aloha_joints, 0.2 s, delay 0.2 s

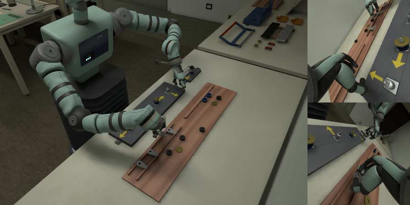R joints 61 27 -16 69 112 -117 -25, 582 -128 44, 0 0 -100, -8 100 0, 11, tips 14 22 91, 14 55 92, 6 37 55. L joints 52 64 -45 123 71 -79 66, 496 172 53, 0 0 -100, -91 42 0, 23, tips 13 -15 90, 13 -64 91, 5 -37 62. Torso joints 180. Base. Camera 991 -681 795, -47 60 -65, 81 58 -5
[0.913, 1.116, -0.787, 2.149, 1.234, -1.374, 1.148, 0.28, 0.013, -0.015, 0.090, 0.013, -0.064, 0.091, 0.005, -0.037, 0.062, 1.060, 0.466, -0.278, 1.207, 1.955, -2.050, -0.432, 0.14, 0.014, 0.022, 0.091, 0.014, 0.055, 0.092, 0.006, 0.037, 0.055, 0.180, 0.000, 0.000, 0.000]

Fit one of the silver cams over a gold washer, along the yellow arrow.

[0.913, 1.116, -0.787, 2.149, 1.234, -1.374, 1.148, 0.28, 0.013, -0.014, 0.090, 0.013, -0.064, 0.091, 0.005, -0.037, 0.063, 1.175, 0.413, -0.448, 1.216, 2.283, -2.306, -0.485, 0.00, 0.014, 0.028, 0.089, 0.016, 0.048, 0.089, 0.006, 0.037, 0.053, 0.180, 0.000, 0.000, 0.000]
